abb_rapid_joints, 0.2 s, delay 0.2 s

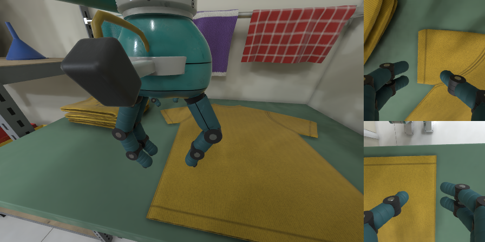R joints 90 24 -72 108 85 -92 10, 318 55 939, 0 -1 -100, -2 100 -1, 44, tips 0 -31 146, 12 30 146, -12 30 146. L joints 88 39 -74 67 -90 86 -13, 565 132 926, -1 0 -100, 53 -85 0, 43, tips 0 31 145, 12 -30 147, -12 -30 147. Torso joints 484. Base. Head 10 30. Camera 197 16 1065, 85 15 -50, 17 -98 0
T_ROB_R: MoveAbsJ [90.3,23.6,-71.8,107.6,85.1,-92.3,10.1], vmax, fine, tool0;
T_ROB_R: g_MoveTo 43.6;
T_ROB_R: Set_thumb [0.0,-30.9,145.7];
T_ROB_R: Set_index [11.5,29.8,146.5];
T_ROB_R: Set_middle [-11.5,29.8,146.5];
T_ROB_L: MoveAbsJ [88.4,38.7,-73.8,66.6,-90.5,86.2,-12.6], vmax, fine, tool0;
T_ROB_L: g_MoveTo 43.1;
T_ROB_L: Set_thumb [0.0,30.6,145.3];
T_ROB_L: Set_index [11.5,-29.6,146.8];
T_ROB_L: Set_middle [-11.5,-29.6,146.8];
Set_torso [484.3];
Set_base [0.0,0.0,0.0];
Set_head [10.1,30.0];

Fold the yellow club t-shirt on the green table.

T_ROB_R: MoveAbsJ [87.9,23.2,-74.4,107.7,81.5,-90.4,10.1], vmax, fine, tool0;
T_ROB_R: g_MoveTo 43.8;
T_ROB_R: Set_thumb [0.0,-31.0,145.8];
T_ROB_R: Set_index [11.5,29.4,146.8];
T_ROB_R: Set_middle [-11.5,29.4,146.8];
T_ROB_L: MoveAbsJ [87.5,35.1,-74.6,61.1,-91.4,84.5,-14.5], vmax, fine, tool0;
T_ROB_L: g_MoveTo 43.4;
T_ROB_L: Set_thumb [0.0,30.8,146.0];
T_ROB_L: Set_index [11.5,-30.0,146.9];
T_ROB_L: Set_middle [-11.5,-30.0,146.9];
Set_base [0.1,0.0,0.0];
